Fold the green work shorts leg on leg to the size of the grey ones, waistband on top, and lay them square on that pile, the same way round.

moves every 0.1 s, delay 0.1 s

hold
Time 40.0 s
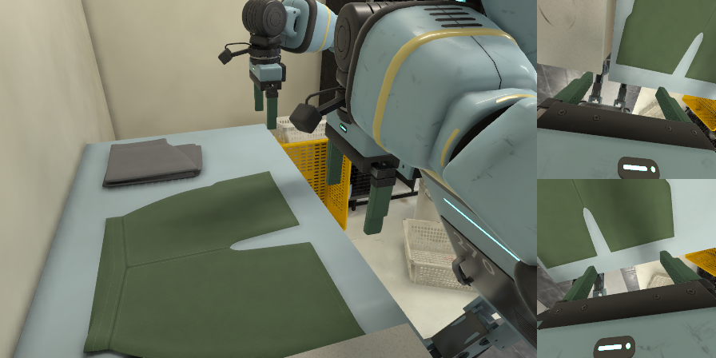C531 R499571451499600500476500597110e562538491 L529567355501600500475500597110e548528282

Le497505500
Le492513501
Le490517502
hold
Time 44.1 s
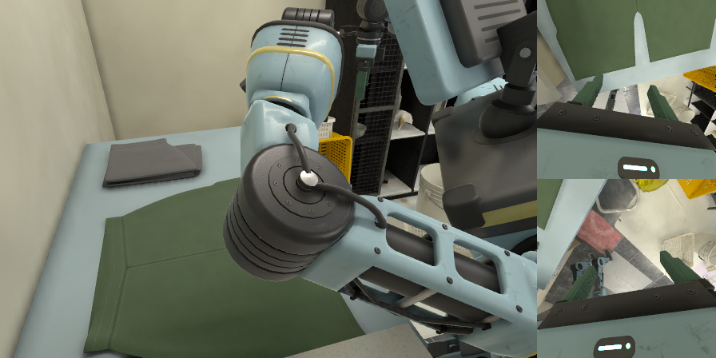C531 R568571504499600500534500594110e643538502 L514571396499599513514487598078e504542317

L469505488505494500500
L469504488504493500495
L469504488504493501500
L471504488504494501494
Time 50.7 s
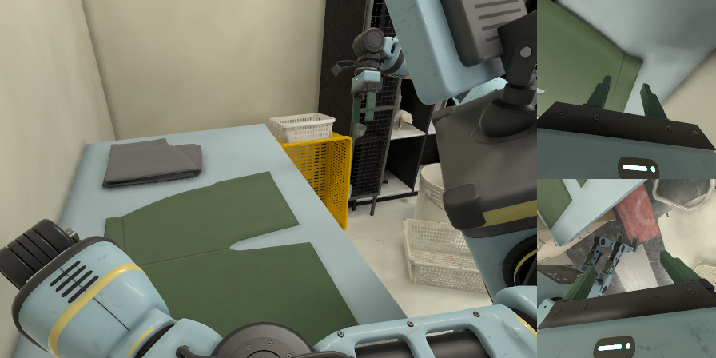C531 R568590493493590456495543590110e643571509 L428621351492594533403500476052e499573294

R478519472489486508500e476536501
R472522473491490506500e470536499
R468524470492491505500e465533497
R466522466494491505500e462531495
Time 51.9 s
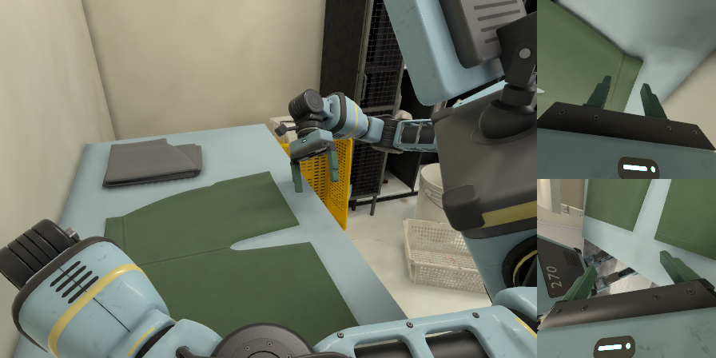C531 R529613437510571431435557550110e590605498 L428621351492594533403500476052e499573294

R487499437503484508500e454494470
R492499437505484508500e456490468
R496499439506484509500e459487467
R500499442506484509500e463485466
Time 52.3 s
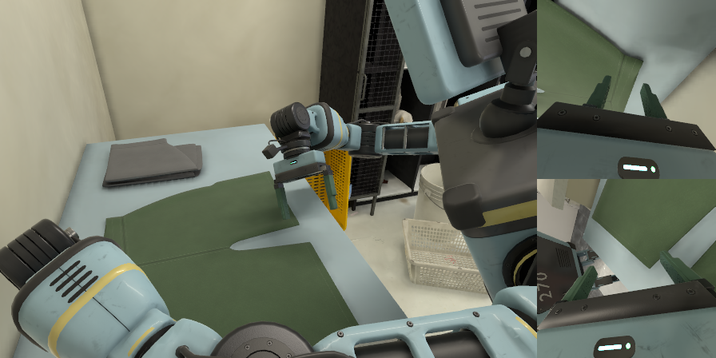C531 R522613409518577438418546533110e569602484 L428621351492594533403500476052e499573294

R503500445506484509500e466483465
R506502449507485509500e470482465
R509503453508486510500e474481465
R510503457508486510500e478480466
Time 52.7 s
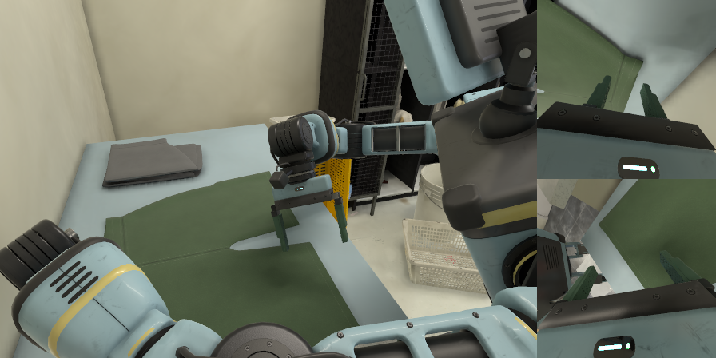C531 R523613384521585452407532516110e553595469 L428621351492594533403500476052e499574294

R511505461507487509500e481481466
R511507465507488509500e485482469
R511507469507488509500e487482469
R510507474507489508500e490483471
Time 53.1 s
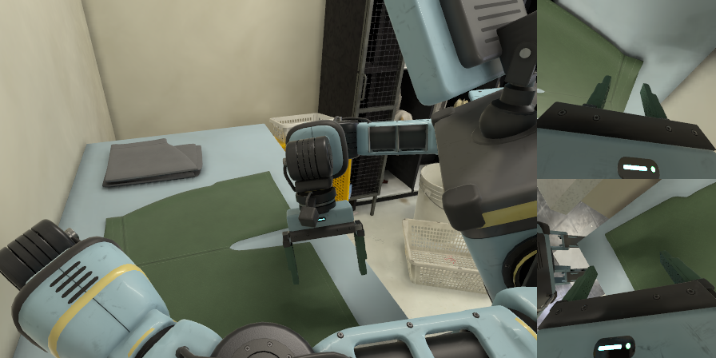C531 R528615366516593467401517499110e545586454 L428621351492594533403500476052e499573294

R510507478506491507500e492484473
R509507481506492507500e494486476
R508507484505492506500e496490480
R507506487504493505500e497490483
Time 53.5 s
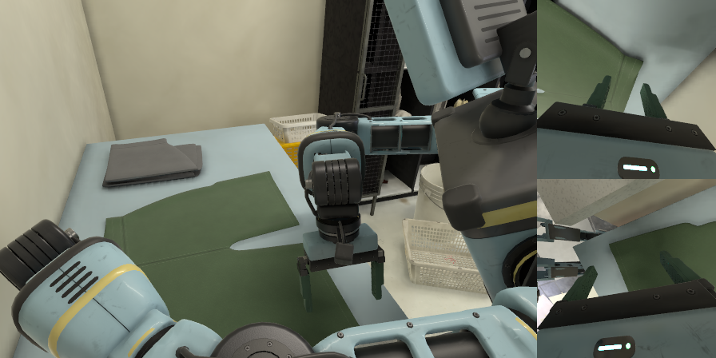C531 R532619356510597479401507485110e541579442 L428621351492594533403500476052e499574294

R506505490504495504500e498492486
R504504493503496504500e499495490
R503503495502497503500e499495492
R502502497 Le501498499
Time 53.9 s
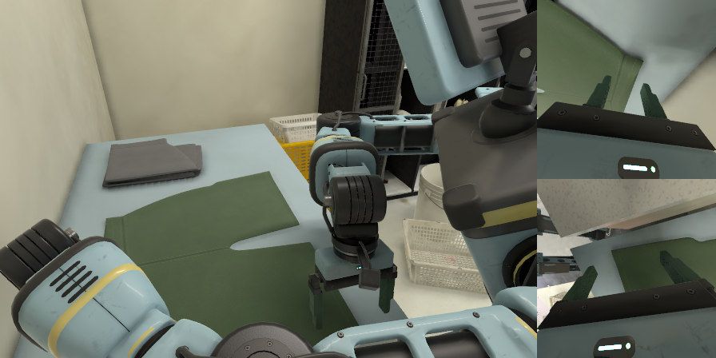C531 R534621351505599485403502477110e540576435 L428621351492594533403500476052e499573294

R501501499
R500500500500500500500
hold
hold
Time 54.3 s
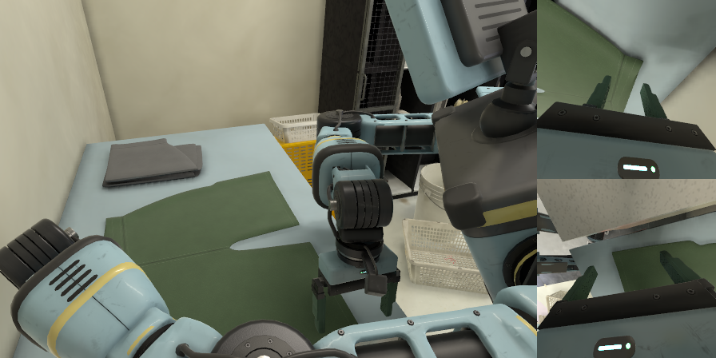C531 R535621350504599486403500475110e540575434 L428621351492594533403500476052e499573294

R500503500501500501472 L500503500
R500507500502500501466 L501507500
R500510499503500500500 L501510500
R499512499503500500482 L500511500
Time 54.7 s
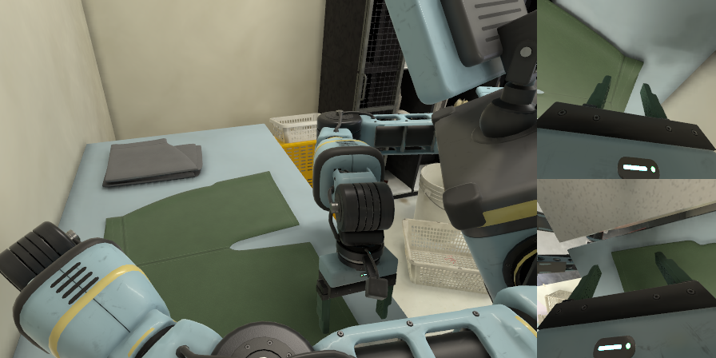C531 R535622350503599487403500475095e540575433 L428622351492594533403500476052e499574294

R499513500503500501500 L500512500
R499513500503500501494 L500513501
R500513499503500501500 L500514501
R500514500504500501494 L500514501
